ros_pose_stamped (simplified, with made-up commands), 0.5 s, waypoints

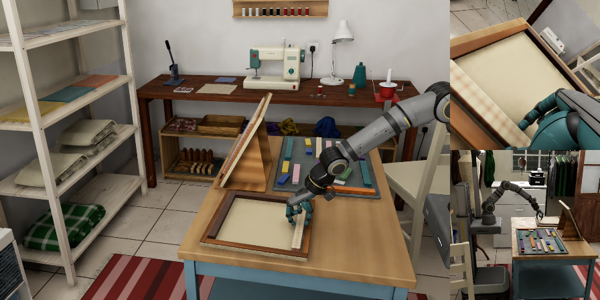R 552 133 29, -13 1 -99, 99 -7 -13, 15, tips 13 20 104, 13 58 105, 6 37 53. Base. Camera 536 1145 702, 21 -89 -40, -98 -21 -3
pose: {position: {x: 0.5517, y: 0.1325, z: 0.0288}, orientation: {x: -0.730, y: -0.680, z: 0.046, w: 0.049}}
gripper: {position: 0.0147}
thumb: {thumb_x: 0.0128, thumb_y: 0.0204, thumb_z: 0.1042}
index: {index_x: 0.0134, index_y: 0.0581, index_z: 0.1052}
middle: {middle_x: 0.0058, middle_y: 0.0374, middle_z: 0.0531}
base: {forward: 0.0000, left: 0.0000, turn_left: 0.000}

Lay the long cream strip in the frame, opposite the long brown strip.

pose: {position: {x: 0.5463, y: 0.1353, z: 0.0309}, orientation: {x: -0.730, y: -0.681, z: 0.046, w: 0.049}}
gripper: {position: 0.0164}
thumb: {thumb_x: 0.0129, thumb_y: 0.0198, thumb_z: 0.1042}
index: {index_x: 0.0124, index_y: 0.0595, index_z: 0.1053}
middle: {middle_x: 0.0048, middle_y: 0.0373, middle_z: 0.0605}
base: {forward: 0.0001, left: -0.0001, turn_left: 0.000}
